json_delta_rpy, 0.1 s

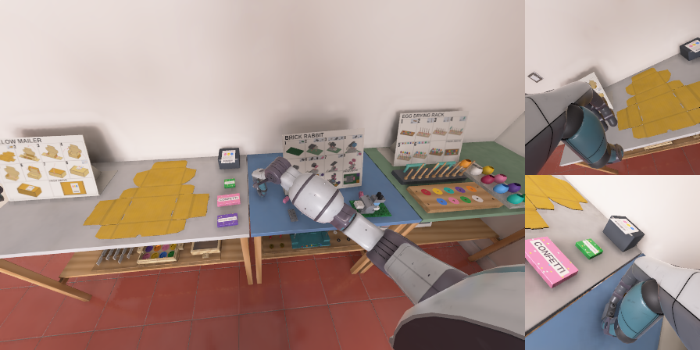R 749 -212 23, 0 0 -100, 99 15 0, 13, tips 21 34 153, 23 80 154, 9 54 89. L 589 478 393, 1 0 -100, -100 0 -1, 36, tips 21 -30 154, 30 -86 154, 5 -87 154. Base. Camera 170 -27 710, 69 -23 -69, -32 -95 0

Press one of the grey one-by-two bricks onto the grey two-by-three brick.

{"right": {"grip": 0.00, "thumb": {"thumb_x": 0.0, "thumb_y": 1.0, "thumb_z": -0.4}, "index": {"index_x": 0.1, "index_y": -1.3, "index_z": -0.3}, "middle": {"middle_x": 0.0, "middle_y": -0.3, "middle_z": -1.2}}}
